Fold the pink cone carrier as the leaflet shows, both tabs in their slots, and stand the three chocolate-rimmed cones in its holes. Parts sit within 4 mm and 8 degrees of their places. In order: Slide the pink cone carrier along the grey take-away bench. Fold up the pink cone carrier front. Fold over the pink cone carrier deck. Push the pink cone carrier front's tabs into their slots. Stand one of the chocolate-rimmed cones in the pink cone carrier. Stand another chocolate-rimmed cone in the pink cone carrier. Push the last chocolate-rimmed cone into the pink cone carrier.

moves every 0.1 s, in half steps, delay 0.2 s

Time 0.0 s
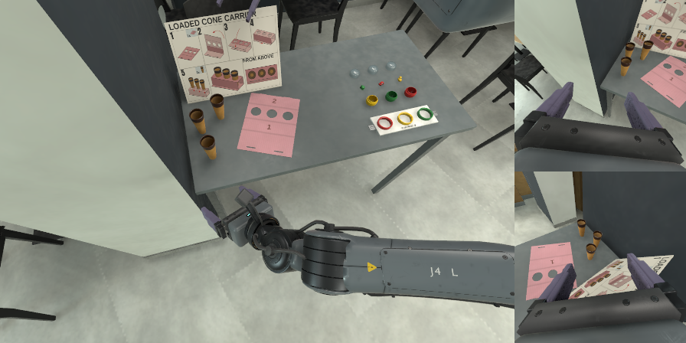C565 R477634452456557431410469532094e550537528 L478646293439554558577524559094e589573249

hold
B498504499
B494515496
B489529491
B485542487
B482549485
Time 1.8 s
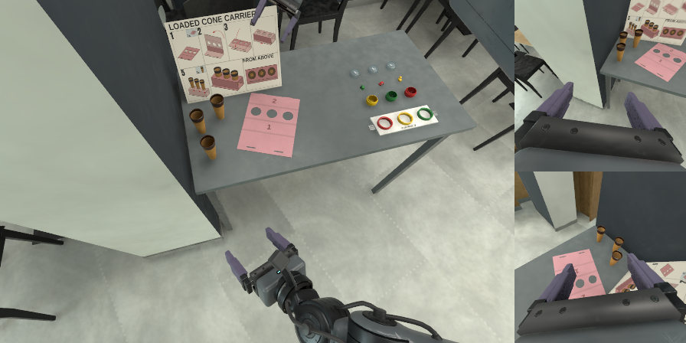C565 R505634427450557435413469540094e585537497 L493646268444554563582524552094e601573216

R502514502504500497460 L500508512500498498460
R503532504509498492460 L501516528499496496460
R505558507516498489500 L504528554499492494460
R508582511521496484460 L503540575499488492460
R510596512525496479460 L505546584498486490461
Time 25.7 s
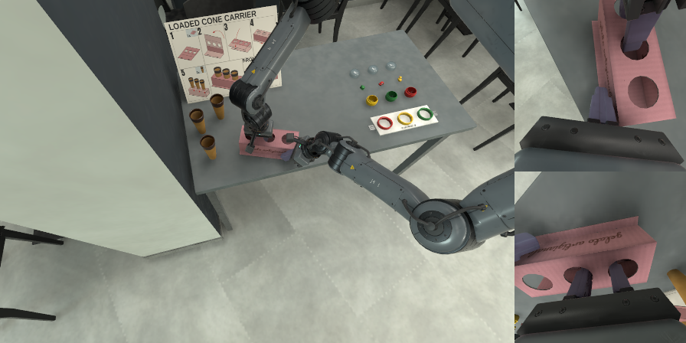C565 R500705375504597525401501514040e533594405 L521708355447582523539499592000e587621271

R500502498502504502500 L507452472500502500500
R499490496 L515458473500510500500
R497476496 L522468478500518500500
R495460495498504502500 L521474484500524500500
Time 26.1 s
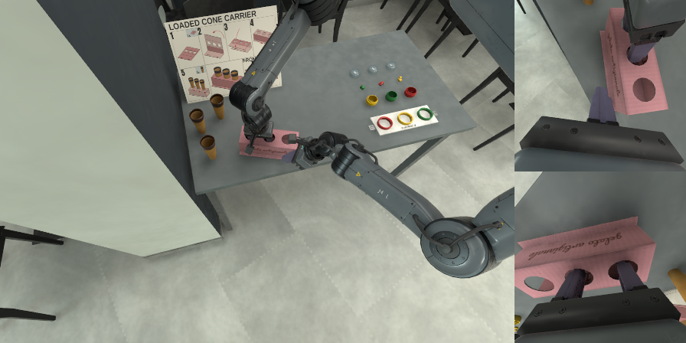C565 R500704375504597526401500516058e533594404 L523699349448582524542500591000e588618261

R495450495495508505511 L520480488500530500500
R489444508484520511500 L521484490500532500500
R480444524473532519500 L523484490500532498500
R470454548464542525500 L521484494500530498500
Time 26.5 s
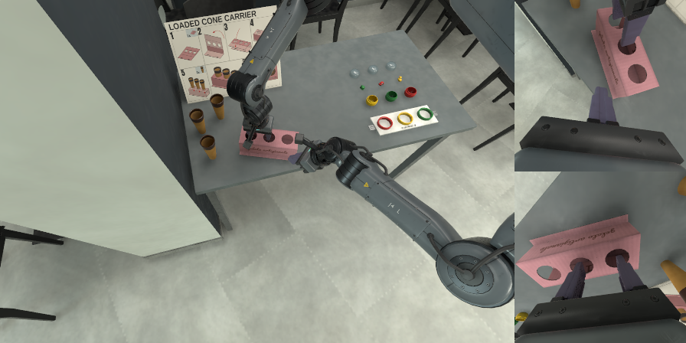C565 R498694374501598519403496524058e529590416 L528694345454582535560500580000e589613252

R464468561461548529500 L519486493500528500500
R461482576461548529500 L515490493500522500500
R456492581458546528500 L509494494500512500500
R451498588461546529500 L502498498500506500500
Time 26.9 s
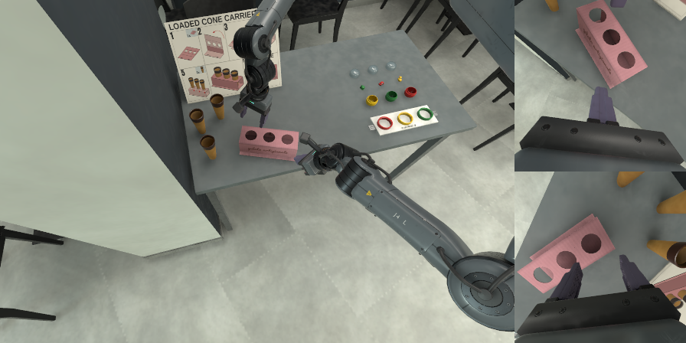C565 R492686385485599497416489553069e533588442 L532691344462582543574500567000e588609247

R451500590463544529500
R453500586463544529500
R456496581464540527500
R468494561473530521500
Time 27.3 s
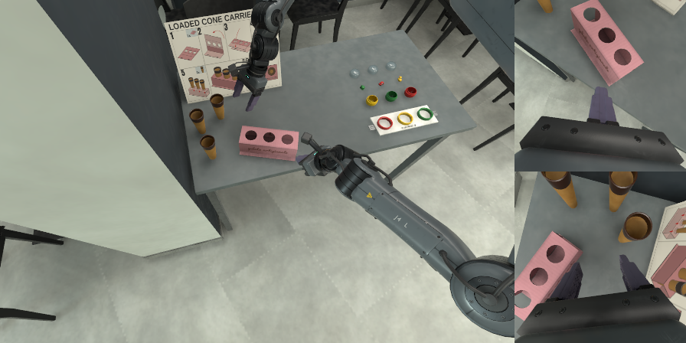C565 R482685404460589480441492581069e549586468 L532690344464582544577500563000e587607245

R481496540484520515500
R491498518491510508500
hold
hold
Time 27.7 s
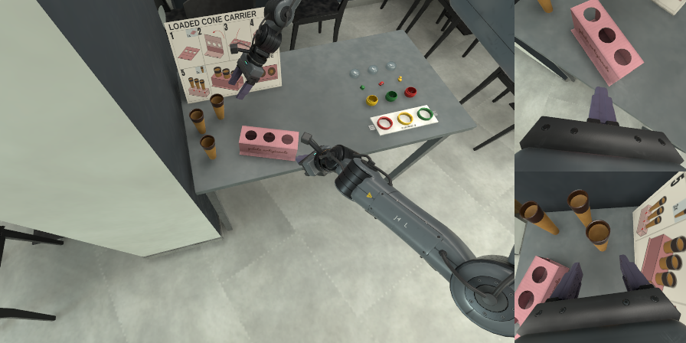C565 R476684415444579475459500591069e559585477 L532690344464582544577500564000e587607245

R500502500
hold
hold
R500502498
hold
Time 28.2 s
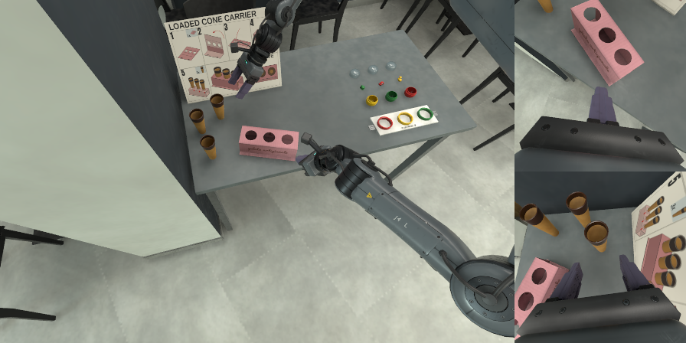C565 R476684415444579474460501592069e559585477 L532690344464582544577500564000e587607245

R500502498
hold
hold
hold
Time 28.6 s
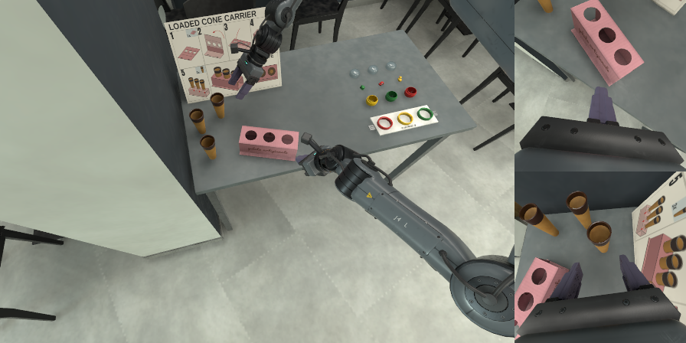C565 R476684415444579474460501592069e559585477 L532690344464582544577500564000e587607245

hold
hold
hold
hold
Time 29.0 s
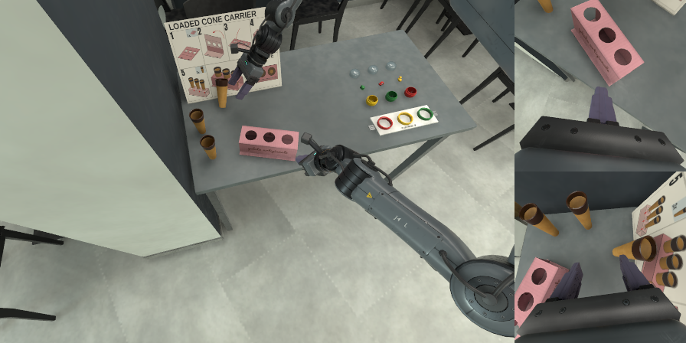C565 R476684415444579474460501592069e559585477 L532690344464582544577500564000e587607245

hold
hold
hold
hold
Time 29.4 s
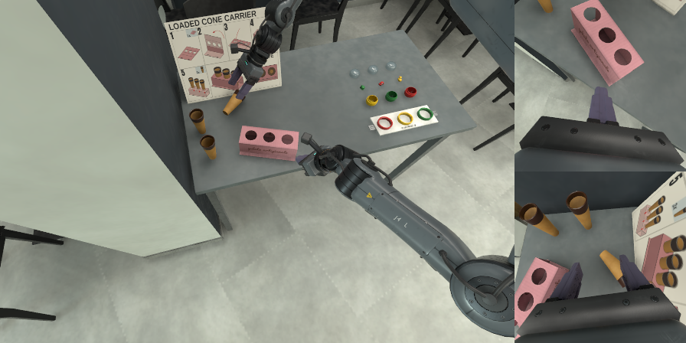C565 R476684415444579474460501592069e559585477 L532690344464582544577500564000e587607245

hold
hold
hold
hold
